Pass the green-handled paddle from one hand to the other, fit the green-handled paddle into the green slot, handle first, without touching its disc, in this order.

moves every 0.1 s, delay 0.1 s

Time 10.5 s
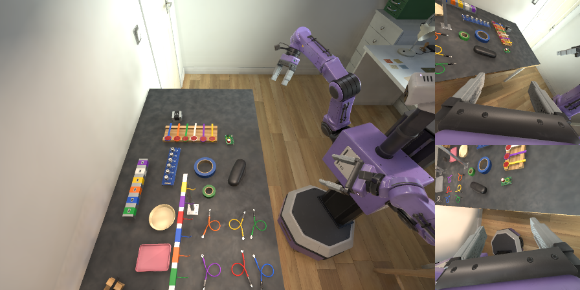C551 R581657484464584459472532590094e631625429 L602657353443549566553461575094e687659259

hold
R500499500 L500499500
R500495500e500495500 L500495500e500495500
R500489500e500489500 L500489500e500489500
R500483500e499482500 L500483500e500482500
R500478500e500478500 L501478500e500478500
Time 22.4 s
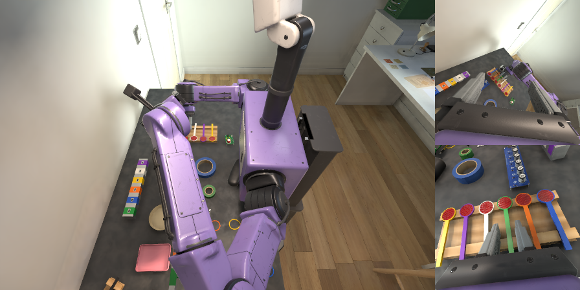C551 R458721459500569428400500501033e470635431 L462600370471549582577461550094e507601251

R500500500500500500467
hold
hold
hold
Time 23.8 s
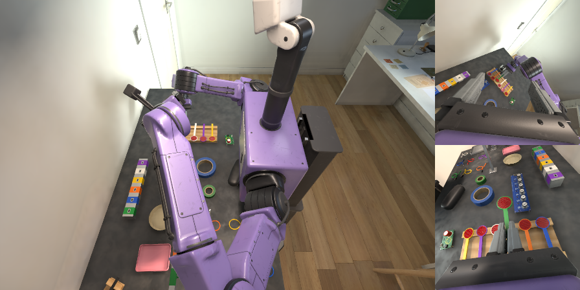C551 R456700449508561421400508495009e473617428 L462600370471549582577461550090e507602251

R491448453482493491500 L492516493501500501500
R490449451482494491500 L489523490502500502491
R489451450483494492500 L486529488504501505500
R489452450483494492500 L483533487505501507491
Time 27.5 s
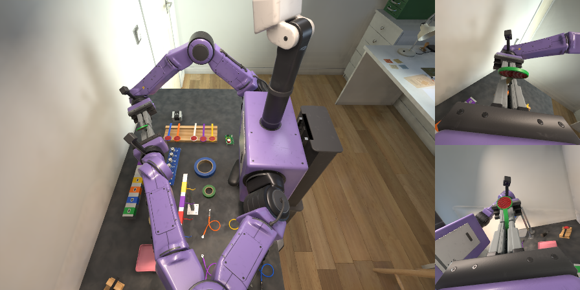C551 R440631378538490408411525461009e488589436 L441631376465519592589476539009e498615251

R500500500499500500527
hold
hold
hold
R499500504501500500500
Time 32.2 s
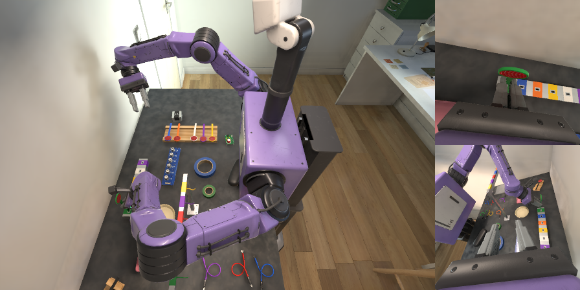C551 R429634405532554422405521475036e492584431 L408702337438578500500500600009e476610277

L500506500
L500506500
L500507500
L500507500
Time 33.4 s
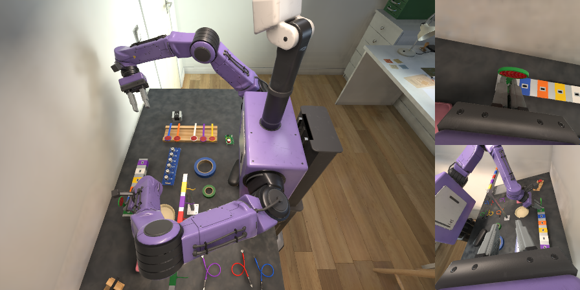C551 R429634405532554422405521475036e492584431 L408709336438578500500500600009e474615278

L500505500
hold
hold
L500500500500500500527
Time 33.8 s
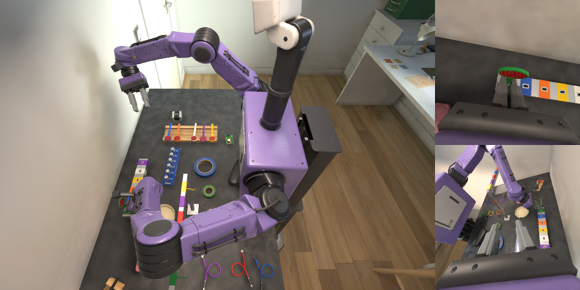C551 R429634405532554422405521475036e492584431 L408710336438578500500500600009e473615278

hold
L500500500
hold
L501500500500500500524
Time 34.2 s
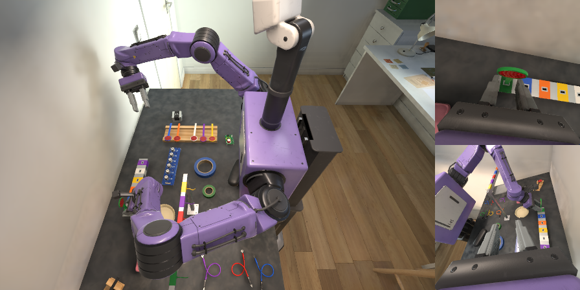C551 R429634405532554422405521475036e492584431 L408711336438578500500500600036e473615278

L504496500
L509489500
L514477496e511481491
L519466490
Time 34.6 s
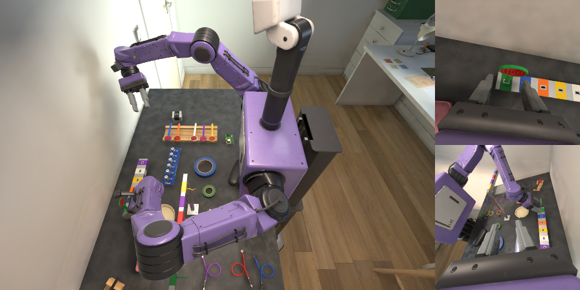C551 R429634405532554422405521475036e492584431 L411707336438578500500500600060e475613277

L517458481
L513456471
L507457464
L503459462
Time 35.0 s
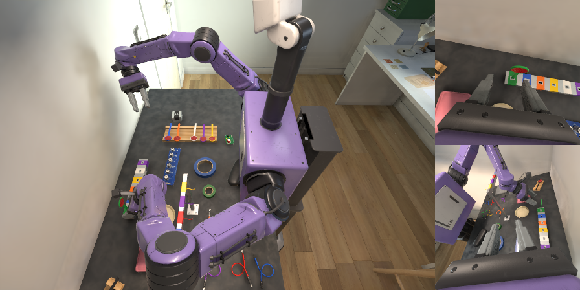C551 R429634405532554422405521475036e491584431 L415694329438578500501500600060e483606270

L501465466
L500473474
L500483484
L499492492
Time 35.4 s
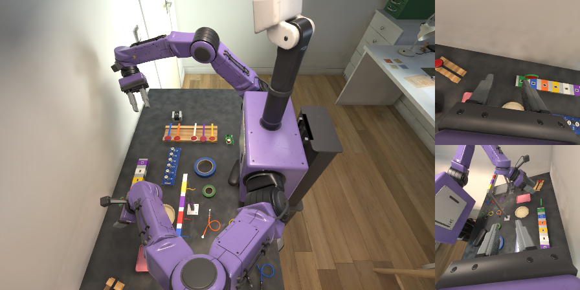C551 R429634405532554422405521475036e491584431 L416681317438578500501500600060e497602257

hold
hold
hold
hold
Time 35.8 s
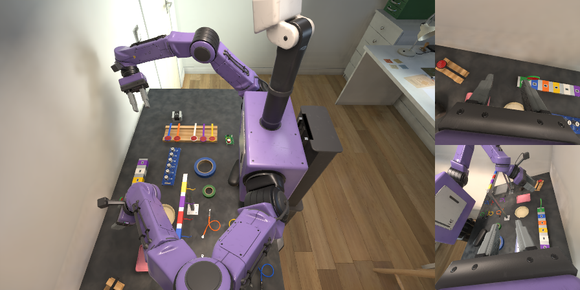C551 R429634405532554422405521475036e491584431 L416681316438578500500500600060e497602257

hold
hold
hold
hold
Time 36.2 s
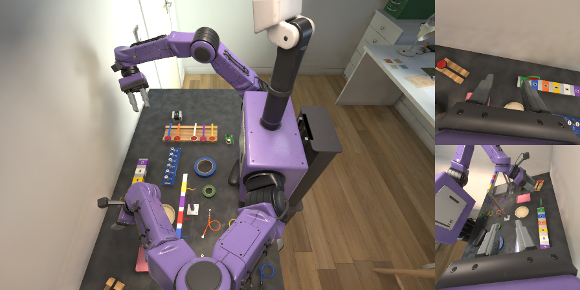C551 R429634405532554422405521475036e491584431 L416681316438578500500500600060e497602257

hold
hold
hold
hold
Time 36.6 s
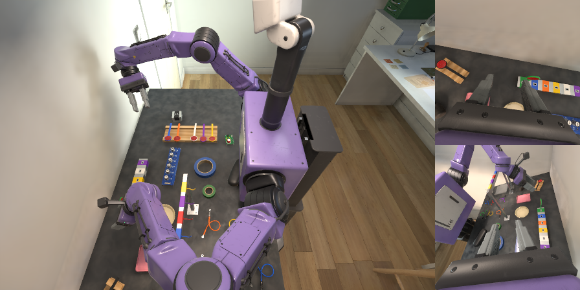C551 R429634405532554422405521475036e491584431 L416681316438578500500500600060e497602257

done
